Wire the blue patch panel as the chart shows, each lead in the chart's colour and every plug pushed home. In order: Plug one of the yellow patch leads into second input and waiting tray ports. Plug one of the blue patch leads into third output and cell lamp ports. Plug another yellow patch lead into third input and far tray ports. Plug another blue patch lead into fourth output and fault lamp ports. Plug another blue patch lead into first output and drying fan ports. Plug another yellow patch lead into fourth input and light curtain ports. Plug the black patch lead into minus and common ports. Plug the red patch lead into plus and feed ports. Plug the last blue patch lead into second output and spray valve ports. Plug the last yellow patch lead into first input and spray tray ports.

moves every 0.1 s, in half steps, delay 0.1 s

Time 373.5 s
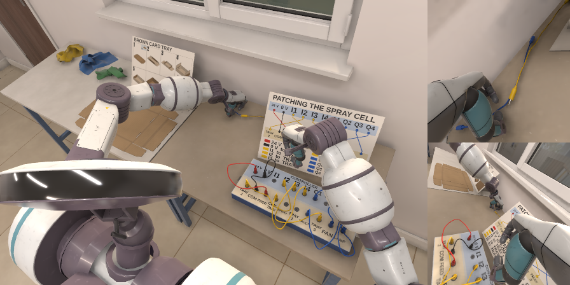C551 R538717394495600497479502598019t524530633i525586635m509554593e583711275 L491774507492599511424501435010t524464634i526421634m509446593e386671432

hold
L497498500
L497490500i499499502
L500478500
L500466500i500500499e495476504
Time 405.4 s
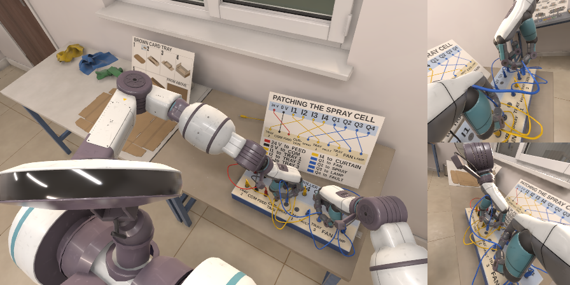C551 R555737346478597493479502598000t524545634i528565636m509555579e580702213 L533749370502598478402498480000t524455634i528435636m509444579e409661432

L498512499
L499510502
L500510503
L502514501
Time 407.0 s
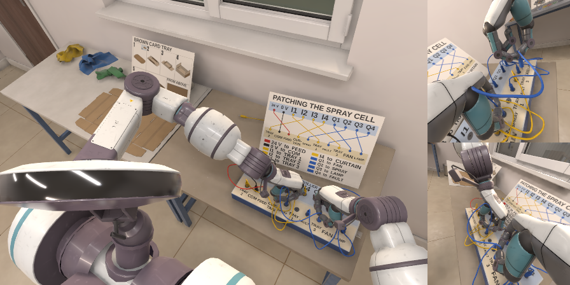C551 R555737346478597493479502598000t524545634i528565636m509555579e580702214 L533755370497600491402496480000t524456633i528435635m509444578e417662430

R500500503 L497536500
L496532502
L496524502
L496516502
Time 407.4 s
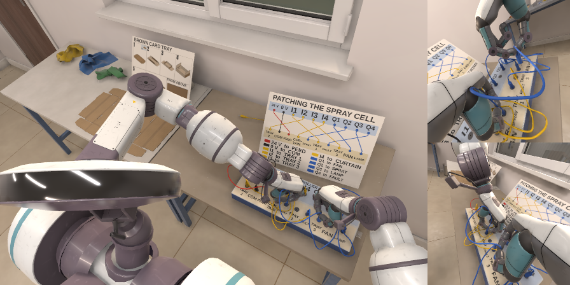C551 R555736346478597493479502598000t524545634i528565636m509555579e580702214 L533757370497600494402496480000t523456633i528435635m509444578e418663430

L497508500
L498506499
hold
hold
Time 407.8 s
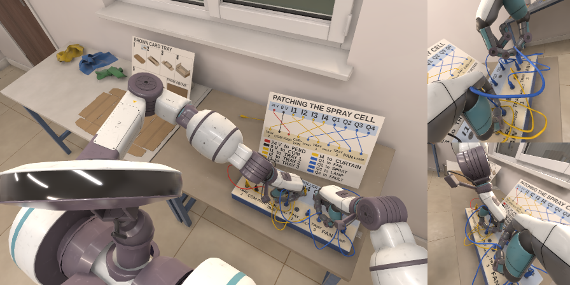C551 R555736346478597493479502598000t524545634i528565636m509555579e581702214 L533756370497600494402496479000t523456633i528434636m509444578e418663430

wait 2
Lt501496501i500503500m500501501
Lt502508510i497489510m500501506
Lt499526518i495471517m500499509
Lt498529516i495463516m500501511
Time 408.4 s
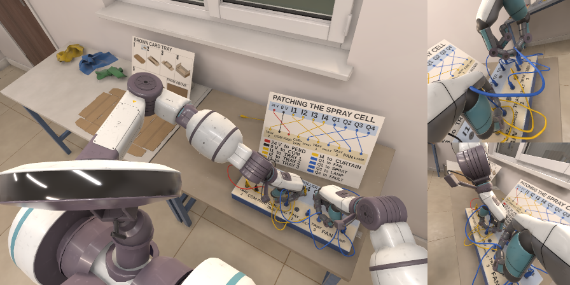C551 R555736346478597493479502598000t524545634i528565636m509555579e581702214 L533755370497600494402496480000t524460640i527434639m509445582e418663430

Lt498526509i495464511m499501509
L502502501t500517503m499501508
Lt501512501i499493501
Lt500510500i500501500m500500502
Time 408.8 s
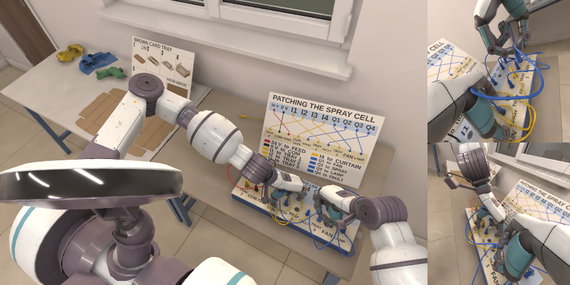C551 R555737346478597493479502598000t524545634i528565636m509555579e581702214 L533757370496600494402495480052t523493653i521394654m508446595e418663430

Lt499499500i500507499m500500497
Lt499493500i501510499m501501496
Lm501501496
L500498500t500494500i501504497m500500496
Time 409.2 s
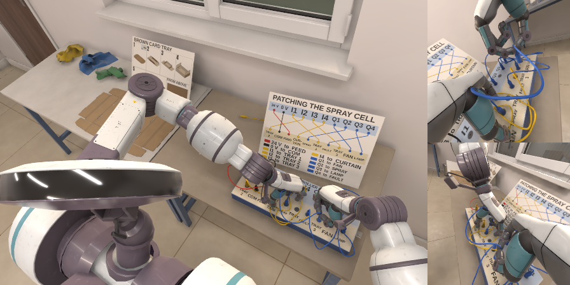C551 R555737346478597493479502598000t524545634i528565636m509555579e580702214 L533757370496600494402495480046t522491653i522402654m509447592e418663430

R502500501 L500496500i500502495m500500496
R502498504 L500496500i500500495m500500496
R508494513 L500494500i500499495m500500496
R517488527 L500488503i500498496m500499497
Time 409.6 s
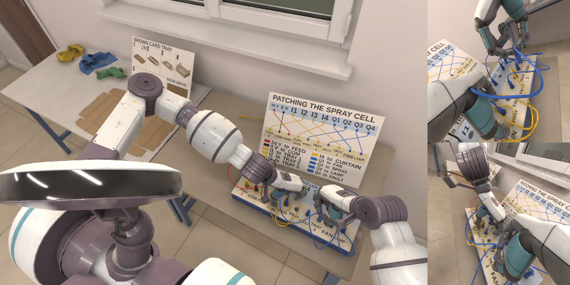C551 R555736347478597493479502598000t524545634i528565636m509555579e581702214 L533756370497600494402495480041t522487653i522405648m509447587e418663430

R529482546 L500482507t499500500i500499497m500499500
R538476563 L499474512i500499497m500499502e492472504
R546472573 L498464516497500500500m500500503e490466503
R549470578 L500452520497500498500i500500498m500500503e482464504
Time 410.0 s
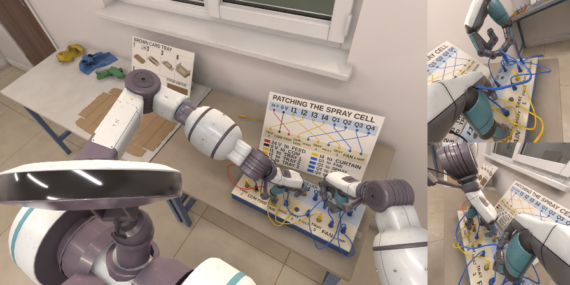C551 R562732357478597493479502598000t524545634i528565636m509555579e582707225 L532752372497600494402495480042t522488653i523405643m509445586e417660431

R545478575 L506450519494500495500t500500499i499496505m500500506e476470505
R537492564 L509452514492500494500t500501499i499492511e479474505
R529514546 L511460508492500494500t501502500
R520538527 L510470503493500492500t499502501i500499505
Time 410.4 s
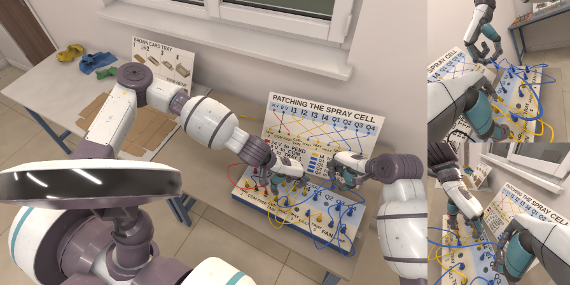C551 R571728372478597493479503598000t524545634i528565636m509555579e584711244 L534741375500599489402498480046t522488653i522397651m509446592e413653432

R507550510 L510480500i500498502
R496554495 L503494500497500498500t501500500
R490550483 Lt501500499
R485544477
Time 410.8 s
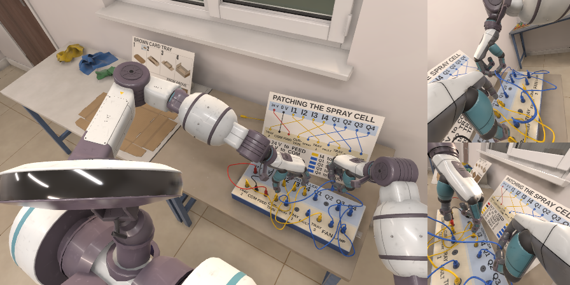C551 R572740373478597493479503598000t524545634i528565636m509555579e581716244 L536738375503599486402500480049t522489653i522394655m509446593e411653432

R484536478 Lt499500500
R487528481
R492522484
R496514492
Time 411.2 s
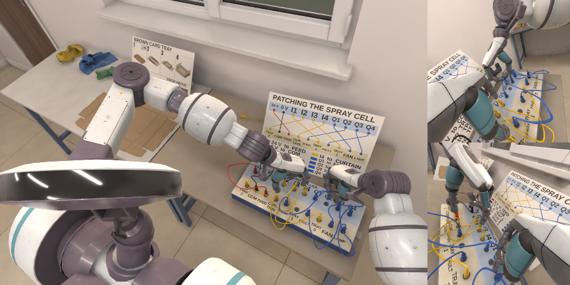C551 R570746369478597493479502598000t524545634i528565636m509555579e580717239 L536738375503599486402500480049t521489653i522394655m509446593e410653432

R497508498
hold
hold
R500500500
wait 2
R499506502
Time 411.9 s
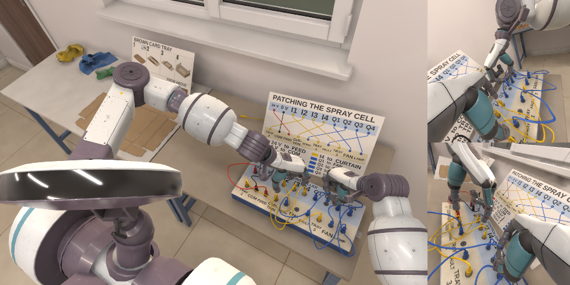C551 R569748369478597493479502598000t524545634i528565636m509555579e579717237 L536738375503599486402500480049t521489653i522394655m509446593e410653432

R499510504
R500512503
R500510500
R498512499502500501500
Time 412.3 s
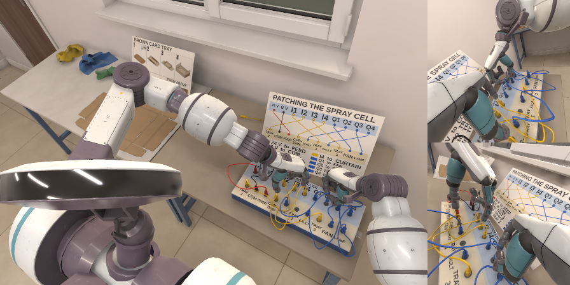C551 R569750369478597493479502598000t524545634i528565636m509555579e579718238 L536738375503599486402500480049t521489653i522394655m509446593e410653432

R500514500
R501516498502500501500
R502516497503500502500
hold
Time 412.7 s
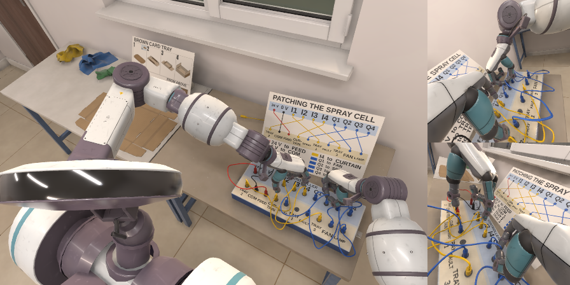C551 R569752369477597494479501598000t524545633i528565635m509555579e578719237 L535738375503599486402500480049t521489653i522394655m509446593e410653432

R501510498502500501500
hold
hold
hold
R498510499503500490500
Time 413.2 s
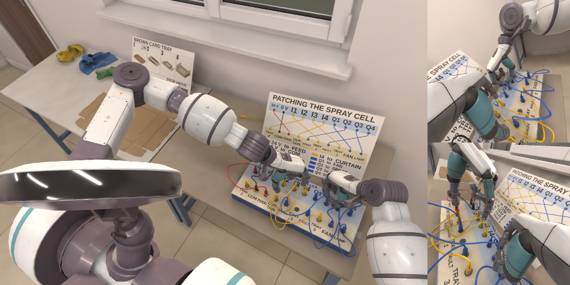C551 R569753369477597496479499598000t524545633i528564635m509555579e578719236 L535738375503599486402500480049t521489653i522394655m509446593e410653432

R496516499504500478500
R494520498505500476500
R494526498504500478500
R498534499502500487500
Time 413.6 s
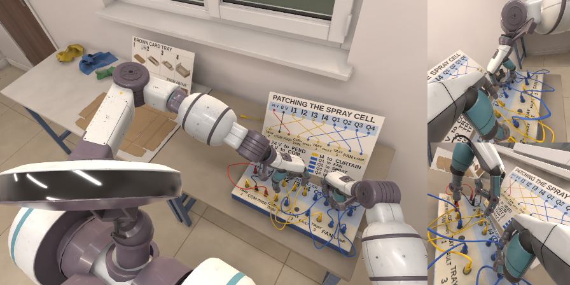C551 R569754369490600499479499598000t524544633i528565635m509555579e578719233 L535738375503599486402500480049t521489653i522394655m509446593e411653432

R501538498
R501534498
R501522498
R500514497
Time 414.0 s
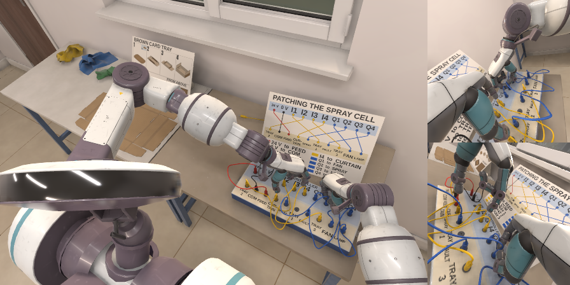C551 R569756369494600500479499598000t523544632i528565634m509555579e577719233 L535738375503599486402500480049t521489653i522394655m509446593e410653432

R498506499
R498506499
hold
hold
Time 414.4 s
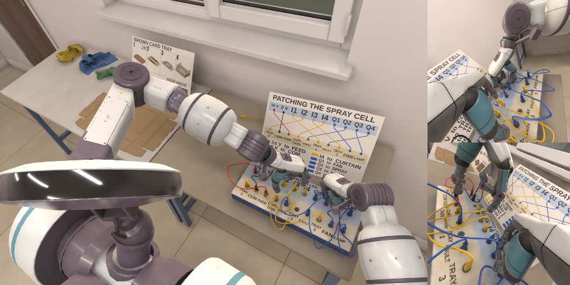C551 R569756369494600499479499598000t523544633i528565635m509555579e577719233 L536738375503599486402500480049t521489653i522394655m509446593e411653432

hold
hold
R498506499t501504502i500497501m500500501 L502488501t501497497i500504497
Rt501492511i497512511m500499506 L502472501t501493490i500507491
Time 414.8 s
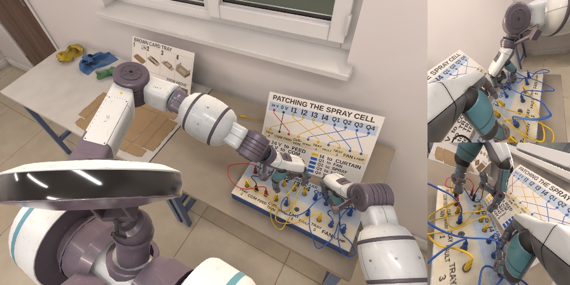C551 R569756369494600499479499598000t523544633i528565636m509555579e577719233 L535737375503599486402500480047t522488653i522396654m509446593e410652432

R498504499t496477517i495529517m500500507 L505450504t502489483i501509486e498460499
Rt498469517i494536516m500498510 L504432508t502491483i503508484e494446498
R500500500t501475509i497530507m500501508 L502418514502500501500t501492490i502508490e487438498
R500492500t502486503i498523502m500500506 L495420521502498501500t501492496i502509495e480442497
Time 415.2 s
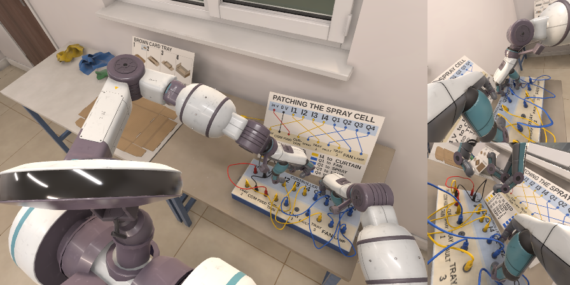C551 R569756369494600499479500598035t521519652i522596653m509553589e577719233 L536726376503599487402501480029t524476635i524407637m509446593e410645432

R503484500501500498500t501491501i499517501 L481438536502498501500t500492499i501510499
R507478500t499495500i499510500 L468462554503496502500t500493500i501505500
R515466503t499500500 L455488571505494504500i501504500
R521454505t499507500i501494500m500500499 L447508583508494503500t500499500i500502500e430494504
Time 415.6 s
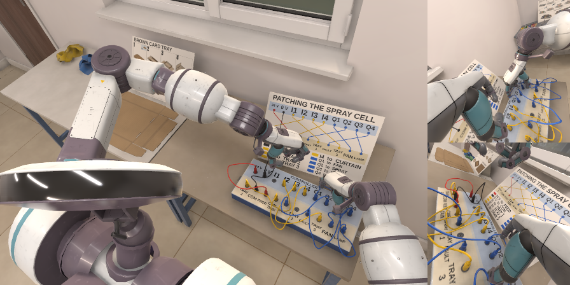C551 R570752369495600500479499598056t522508653i521616655m509554593e578718233 L531714385503599489403500477015t524467633i526417635m509446593e402636432

R527438500t500511500i501489501m500499496 L444518588508494503500e429496503
R531424495 L444518588508494503500t500502500e430500501
R528412488i501494500m500500496 L441520588508494503500t500499499i500503499m500500499e432504498
R526404484t500502499m500500496 L442516589509494504500t500499500i500500501m500500501
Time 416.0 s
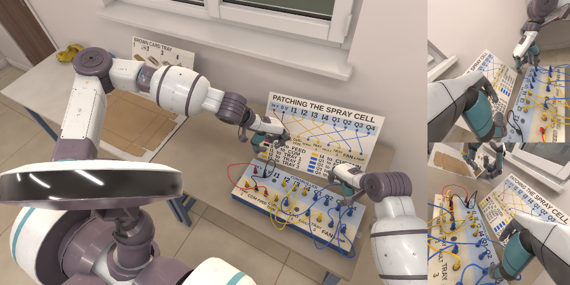C551 R577735368495600500479499598040t522519653i522605655m509553588e583711234 L518718407501600495404500472014t524467633i526419635m509446593e383636432

R520412483t500501498i500498499m500500496 L442520589509492504500i500501500m500500501
R516428485t499491500i499502499m499501506 L441524588508492503500t500499500i500499500
R515444489 L442520589508494503500e441504492
R508464493m500501506 L442518589508494503500t500499500i500499500e450500491
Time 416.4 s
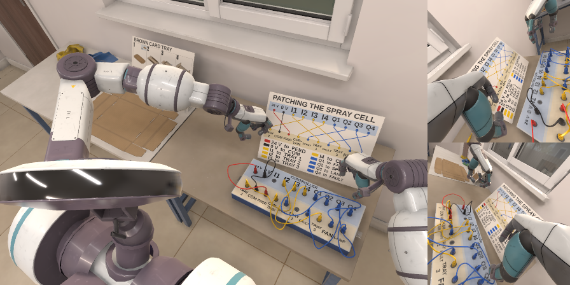C551 R580720365495600500479499598043t521515653i522604654m508554589e586704234 L507722424500600500405500468012t524466633i526419635m509446593e373638431

R504484495 L444518588508492503500e450508491
R501496498 L442520586509492504500e453508490
L442516589509494504500e455506490
L442518589508494503500e463508490
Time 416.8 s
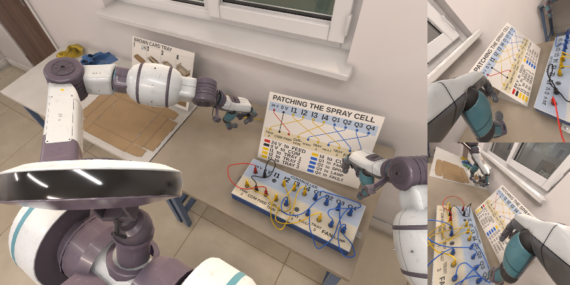C551 R581716364495600500479499598049t521511653i521606654m509554593e587702234 L494725444497600506407500463012t524465633i526419635m509446593e362639429

L448524586508494503500e469510492
L459520584509494501500
L479528573506494502500
L503530564506496502500
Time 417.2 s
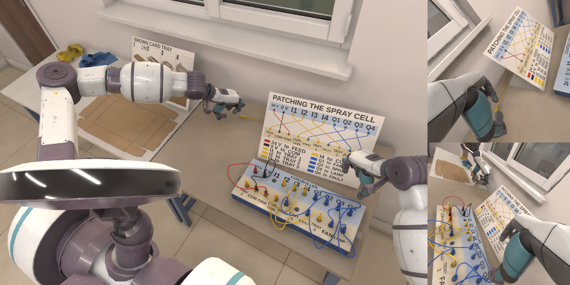C551 R581717364495600500479499598049t521511653i521606654m509554593e587702234 L484731464495599511409500459012t524465633i526419635m509446593e355642428

L533536554e553512516
L553540546e570510519
L567544541
L571542539
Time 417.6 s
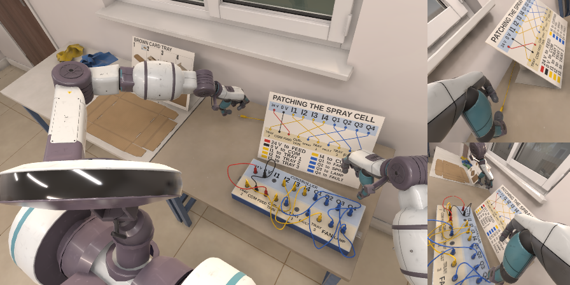C551 R581717364495600500479499598049t521511653i521606654m509554593e587703234 L492738474494599512409500458012t524465633i526419635m509446593e364644430

L570544536
L572544537
L571544539e589532508
L569544538e585528502
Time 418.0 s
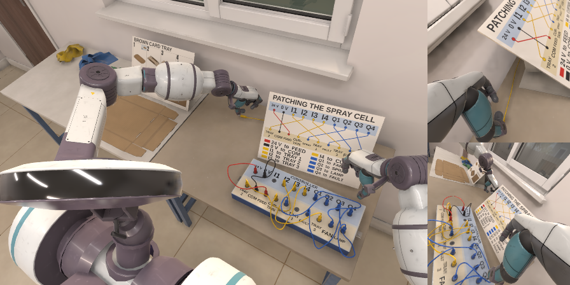C551 R581717364495600500479499598049t521511653i521606654m509554593e587703234 L508749483494599512409499458012t524465633i526419635m509446593e387652434

L562538533
L553534526
L540522519
L525514513
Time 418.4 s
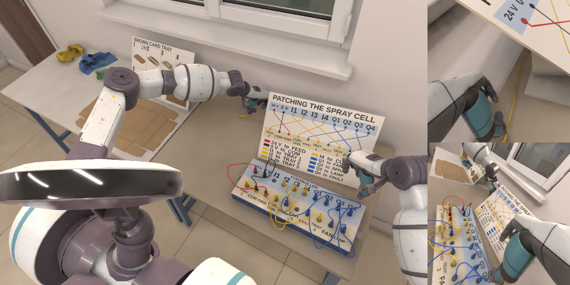C551 R581717364495600500479499598049t521511653i521606654m509554593e587702234 L519755489494599512409500458012t524465633i526419635m509446593e399657433

L512506507
hold
hold
hold
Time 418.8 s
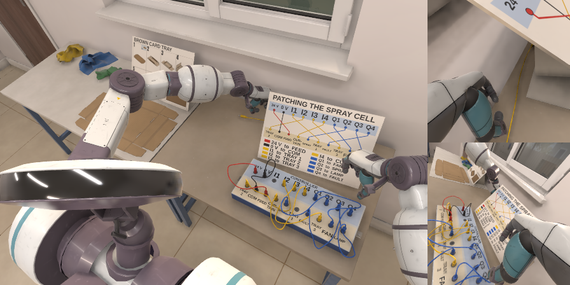C551 R581717364495600500479499598049t521511653i521606654m509554593e587702234 L521757490494599513409500458012t524465633i526419635m509446593e403660433

hold
Rt500503497i500495494 L496512502500496500500t500499500i500501500m500500499
Rt501507490i501492488 L490526503500492500500t500497499i500503499m500500497
Rt503511483i503490484 L486544505500488500500t500499500i500501500m500500499e506512499
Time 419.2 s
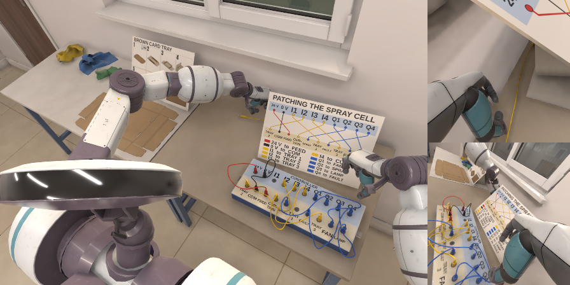C551 R581717364495600500479499598041t522515649i522599648m509554593e587703234 L521759490494599513410500455011t524464633i526420635m509445592e403661433

Rt503509484i503491487 L484552505500484500500m500500501
Rt501508490i502491493 L488550503500486500500i500499501
Rt500508496i501497498 L490546503500492500500
Rt500503499i501497500 L494536501
